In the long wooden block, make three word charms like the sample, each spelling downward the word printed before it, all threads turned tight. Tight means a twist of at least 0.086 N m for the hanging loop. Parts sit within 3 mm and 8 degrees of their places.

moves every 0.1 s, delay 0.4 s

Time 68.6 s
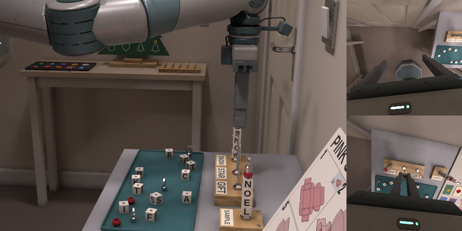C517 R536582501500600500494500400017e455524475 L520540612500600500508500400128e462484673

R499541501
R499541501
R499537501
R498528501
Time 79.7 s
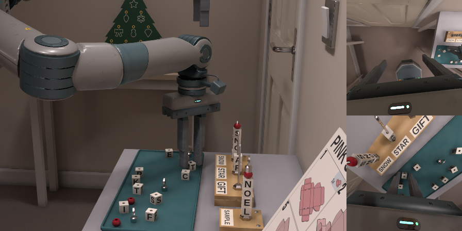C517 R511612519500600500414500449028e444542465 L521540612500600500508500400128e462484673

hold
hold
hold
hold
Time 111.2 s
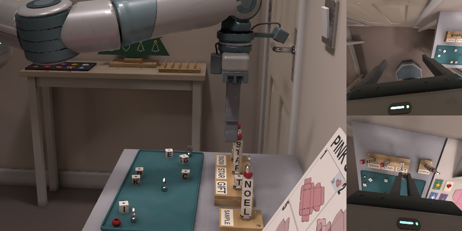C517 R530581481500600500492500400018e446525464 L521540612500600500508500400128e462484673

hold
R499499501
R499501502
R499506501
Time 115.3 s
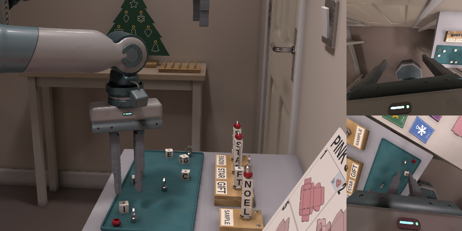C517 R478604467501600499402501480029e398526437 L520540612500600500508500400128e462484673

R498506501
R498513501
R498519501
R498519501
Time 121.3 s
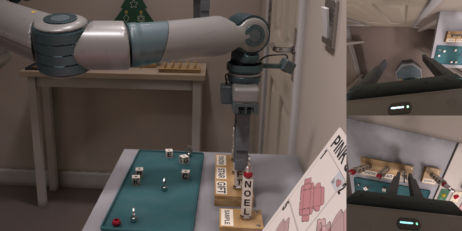C517 R534597483500600500494500400028e450532469 L521540612500600500508500400128e462484673

R455501533500487500500
R464511548500482500500
R472516558500479501500
R477519563501478501500
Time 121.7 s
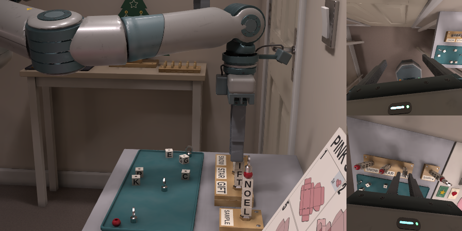C517 R531592483500600500495500400028e447531465 L521540612500600500508500400128e462484673

R478519564501478501500
R478518562501478501500
R478518561500478500500
R481516556500481500500e516509518
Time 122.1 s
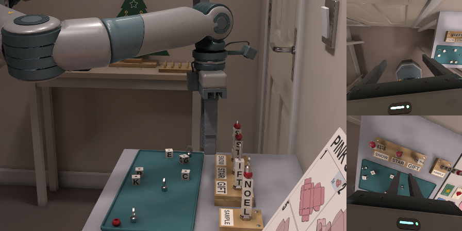C517 R518593496501600499513499401028e440533460 L520540612500600500508500400128e462484673

R484513546500484500500
R489508531501489501500
R493504516
hold
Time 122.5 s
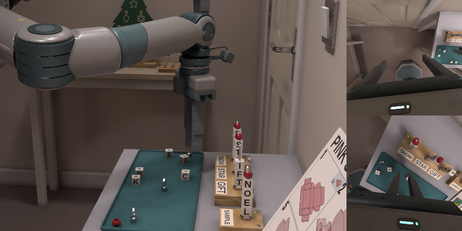C517 R511600516500600500537500407028e444537464 L520540612500600500508500400128e462484673

R498499502
hold
hold
R500506501
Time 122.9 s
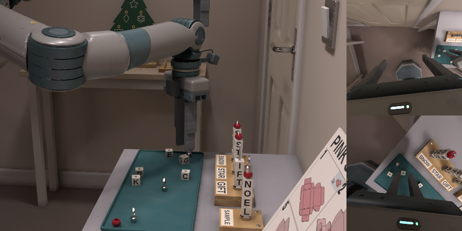C517 R507604528500600500551500414028e447539468 L521540612500600500508500400128e462484673

R499514501
R499521501
R499521501
R499517501
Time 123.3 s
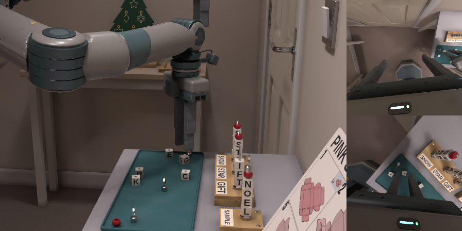C517 R507604529500600500551500414028e447539468 L520540612500600500508500400128e462484673

R499512501
R499507501
hold
hold
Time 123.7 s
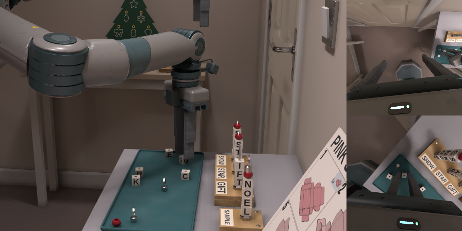C517 R507610529500600500551501414028e447541468 L521540612500600500508500400128e462484673

R499499501500500499472
hold
hold
hold
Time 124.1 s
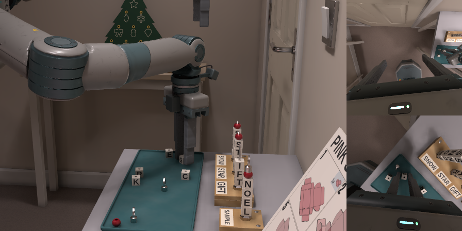C517 R507613529500600500551500414028e447543469 L520540612500600500508500400128e462484673

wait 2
R501490497499501500500
R504481492499503500500
R511470480500508500500
R518465468500513500500
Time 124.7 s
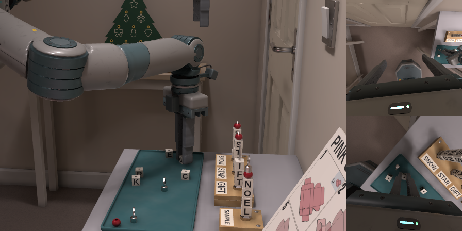C517 R507613529500600500551500414017e447543468 L520540612500600500508500400128e462484673

R524462458500517500500
R526460454500518500500
R526460454499518500500
R527460453499518500500
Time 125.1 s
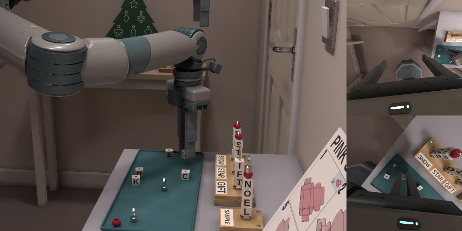C517 R509608525500600500547500411017e447541468 L520540612500600500508500400128e462484673

R527461453499518500500
R527463452499518499500
R528467451499518499500
R528473450499518499500
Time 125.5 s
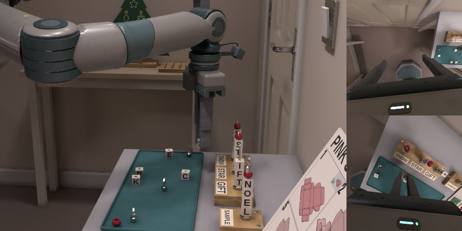C517 R518595510500600500528500404017e446534465 L521540612500600500508500400128e462484673

R525482457499515500500
R519490466499512499500
R511495481499507499500
R505498491
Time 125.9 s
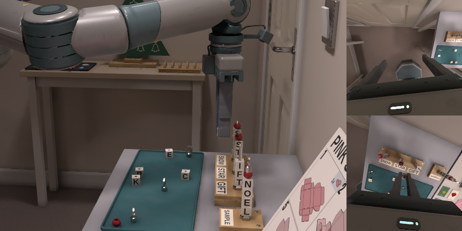C517 R528584494500600500507500400017e447528466 L520540612500600500508500400128e462484673

hold
hold
hold
R499503501
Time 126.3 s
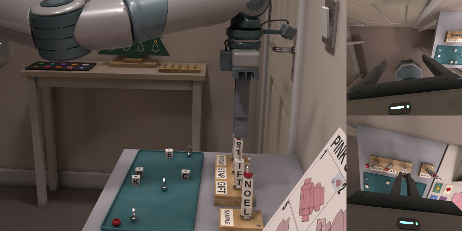C517 R534580483500600500494500400017e450525468 L521540612500600500508500400128e462484673

R499507501
R499511501
R499513501
R498519501
R498524501
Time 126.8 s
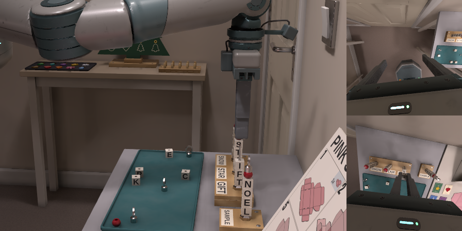C517 R534581483500600500494500400017e450525469 L520540612500600500508500400128e462484673

R498524501
R499518501
R499509501
hold
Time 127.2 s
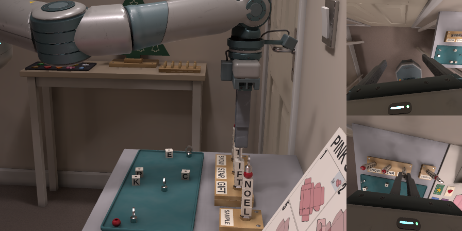C517 R534586483500600500494500400017e450527469 L520540612500600500508500400128e462484673

hold
hold
R499499501500500500511
hold
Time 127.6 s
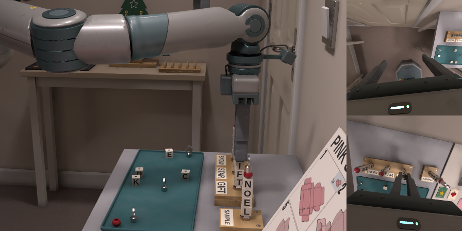C517 R534592483500600500494500400017e450530469 L521540612500600500508500400128e462484673

hold
hold
R498497501
R497488501
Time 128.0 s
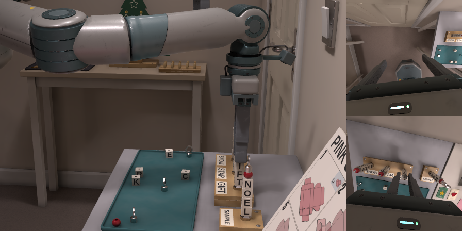C517 R534593483500600500494500400028e450530469 L520540612500600500508500400128e462484673

R493480500
R477479499
R459485495
R446497487
R441507478501501500500
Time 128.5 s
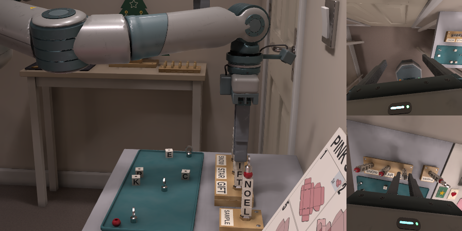C517 R534591483500600500494500400028e450530468 L521540612500600500508500400128e462484673

R442515472
R443518469
R444519469500501501500
R444518469
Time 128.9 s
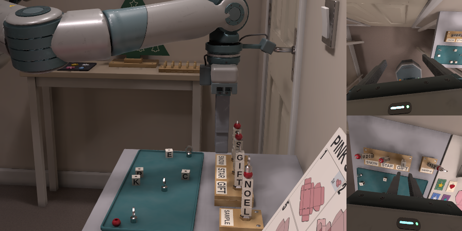C517 R522587480501600499494499400028e441529460 L520540612500600500508500400128e462484673

R444518469500501501500
R444517469
R444518469500501500500
R446517470500501500500
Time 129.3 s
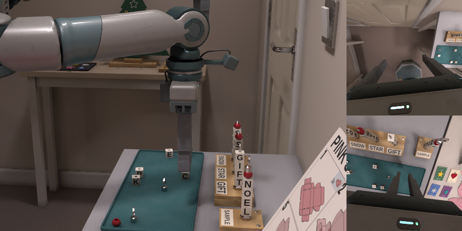C517 R503594470501600500493500400028e423529447 L520540612500600500508500400128e462484673

R454514474
R464511480
R478506489501501501500
hold
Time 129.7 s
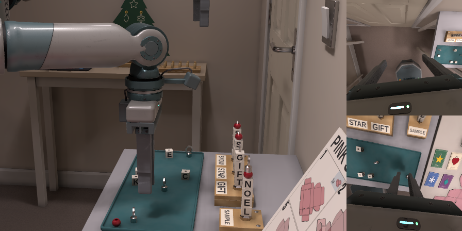C517 R485600460501600500492500400028e405527439 L520540612500600500508500400128e462484673

hold
hold
R499498500
hold
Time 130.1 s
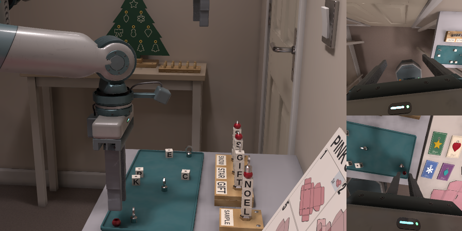C517 R474604453500600500491500400028e392522435 L520540612500600500508500400128e462484673

R499502500499500499497
R499510501499500499497
R499516501
R499520501
R499518501
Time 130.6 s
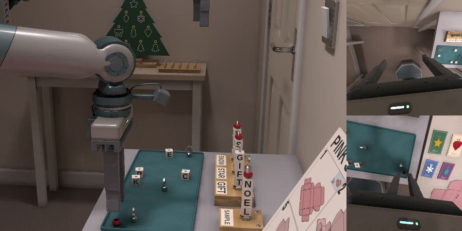C517 R474604453500600500490500400028e391522435 L520540612500600500508500400128e462484673

R499514501
R500509501
R499504500
hold
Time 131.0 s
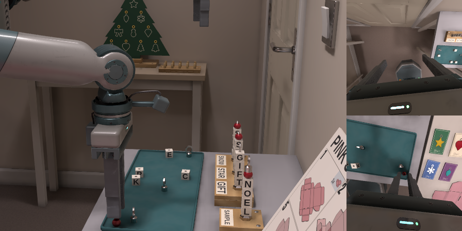C517 R474608453500600500490500400025e392523435 L520540612500600500508500400128e462484673

hold
R499498501500500500475
hold
hold
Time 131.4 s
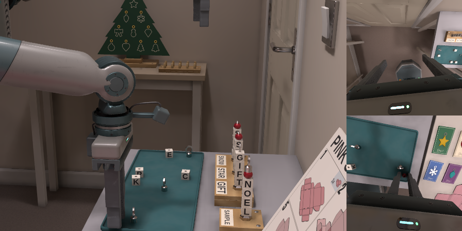C517 R474613453500600500490500400025e393524436 L520540612500600500508500400128e462484673

hold
hold
hold
R499487501
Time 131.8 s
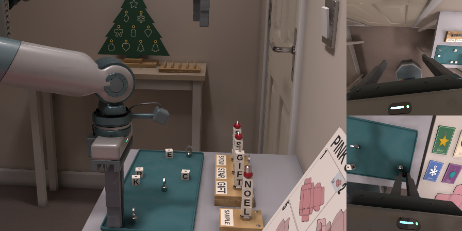C517 R474613453500600500490500400015e393524435 L520540612500600500508500400128e462484673

R501474502
R508457505
R517447510
R531449517
R544457524e549508514
R553467528
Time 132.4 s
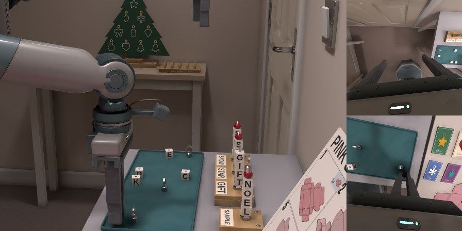C517 R474610453501600500490500400015e392523435 L521540612500600500508500400128e462484673

R558471530
R559474531
R559475531
R559478532
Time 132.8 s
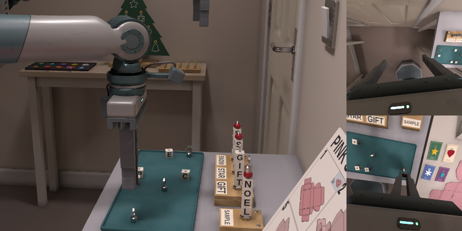C517 R483594457500600500490500400015e399524437 L520540612500600500508500400128e462484673

R560481532
R561485533
R561489532
R552493528
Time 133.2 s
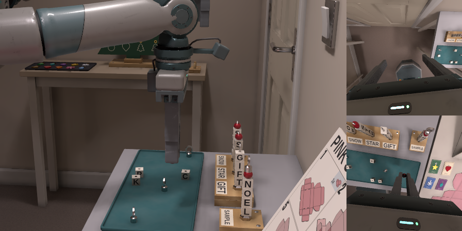C517 R502586467500600500490500400015e420527445 L521540612500600500508500400128e462484673

R541496522
R525498513
hold
hold
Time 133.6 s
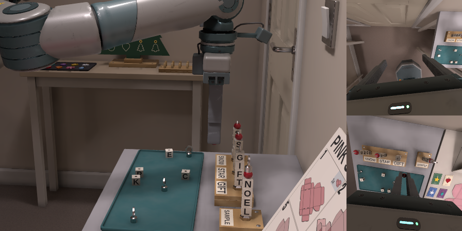C517 R523580477499600500490500400015e440527459 L521540612500600500508500400128e462484673

hold
hold
hold
R499502502
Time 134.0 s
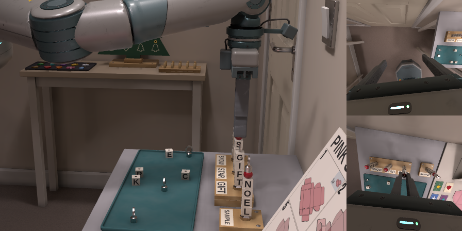C517 R534580483500600500490500400015e450526469 L521540612500600500508500400128e462484673

R498506502
R498510501
R498511501
R499511500
R499510501
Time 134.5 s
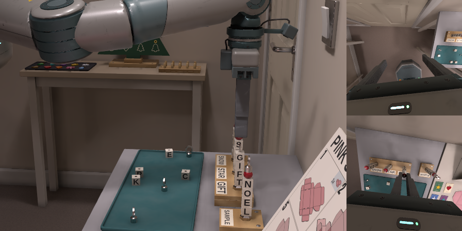C517 R534580482500600500490500400015e450526469 L521540612500600500508500400128e462484673

R499510501
R499509501
R498506501
hold
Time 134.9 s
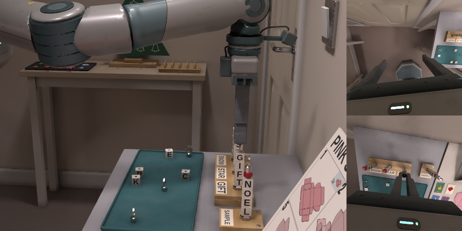C517 R534584483500600500491500400015e450528469 L520540612500600500508500400128e462484673

hold
hold
R499499501500500500511
hold
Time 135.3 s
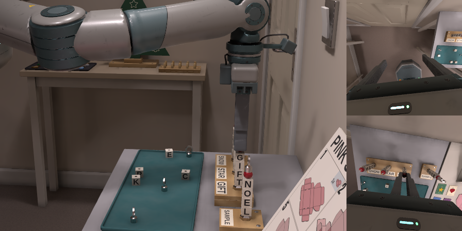C517 R534587483500600500490500400015e450529469 L520540612500600500508500400128e462484673

hold
hold
R498493501
R497483501
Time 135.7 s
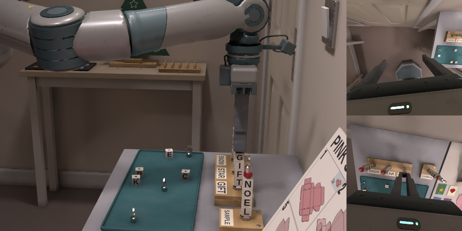C517 R534588483500600500490500400023e450529468 L520540612500600500508500400128e462484673

R486479500500505500500
R467482499500512500500
R452494492500522500500
R446507484500531500500
R447517477501539500500
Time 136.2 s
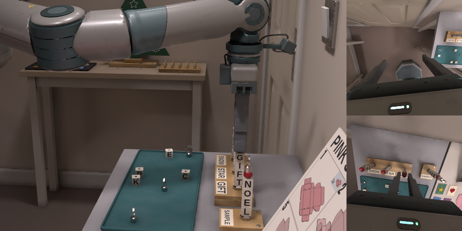C517 R534586483500600500491500400026e450529468 L521540612500600500508500400128e462484673

R450522473501543500500
R451524472501544501500
R451524472501544501500
R451524472500544501500
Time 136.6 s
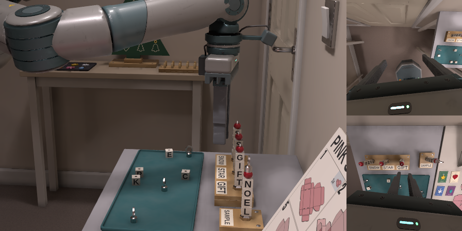C517 R522583480501600499471499404026e440529459 L520540612500600500508500400128e462484673

R451524471500544500500
R452523472500544500500
R453522472501542500500
R460519476501537500500
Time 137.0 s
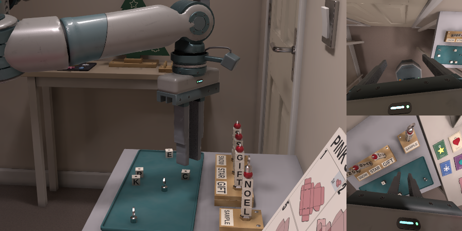C517 R506591471500600500429500429026e424531448 L521540612500600500508500400128e462484673

R469515482500529500500
R480509489500519500500
R489504495
hold
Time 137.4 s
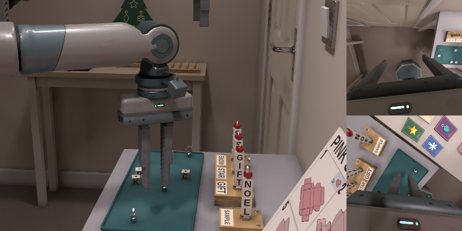C517 R490599462500600500404500472026e407529440 L520540612500600500508500400128e462484673

hold
hold
R498504501
R498510501
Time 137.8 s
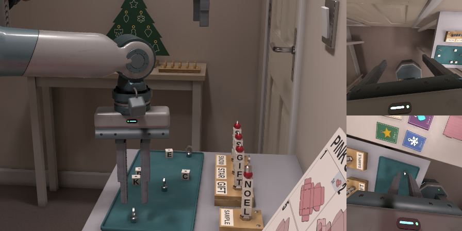C517 R482604457500600500400500499026e399526437 L520540612500600500508500400128e462484673

R498514501
R499514501
R499511501
R499508501
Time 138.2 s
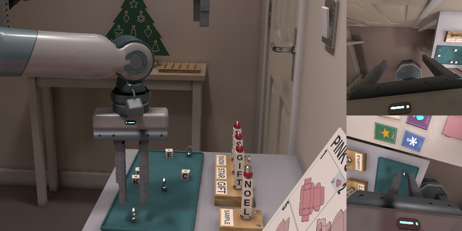C517 R482605457500600500400500499026e399526437 L520540612500600500508500400128e462484673

R499504501
hold
hold
R499499501500501500474
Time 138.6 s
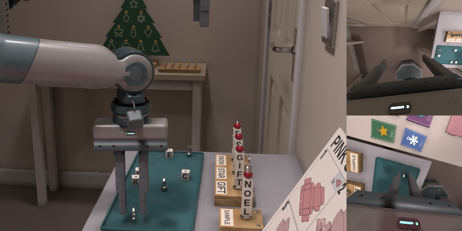C517 R481609457500600500400500499026e399527437 L521540612500600500508500400128e462484673

hold
hold
hold
hold
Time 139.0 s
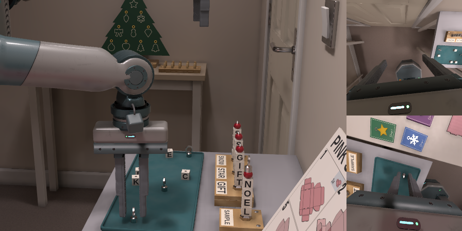C517 R481610457500600500400500499024e399528437 L520540612500600500508500400128e462484673

hold
R507493505500498500500
R516486510500496500500
R530477517500494500500e531508511
R541470522499492500500e542507516
R548465526499491500500
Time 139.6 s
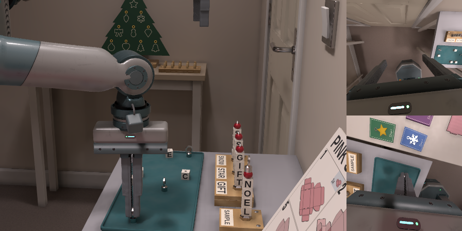C517 R481610457500600500400500500003e399528437 L520540612500600500508500400128e462484673

R551462528499490500500
R551462528500490500500
R551462529500490499500
R551463529500490499500
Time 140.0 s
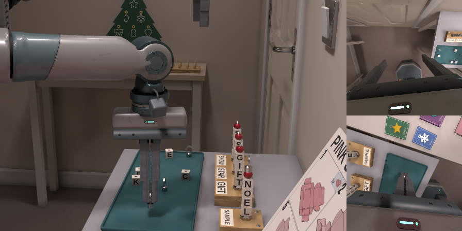C517 R492604462500600500400500493003e407530440 L520540612500600500508500400128e462484673

R551463529499490499500
R551464529499490499500
R550467528499491499500
R544474525500492499500
